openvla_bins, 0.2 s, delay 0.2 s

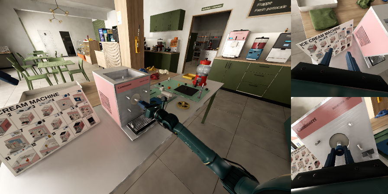R -22 39 595, -67 -37 64, 71 -10 69, 26. L -471 -50 321, -13 35 93, 98 -10 18, 43. Base. Camera 530, 0 -86 -50

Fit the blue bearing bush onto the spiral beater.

126 127 130 128 128 128 0 128 128 128 128 128 128 100 128 128 128
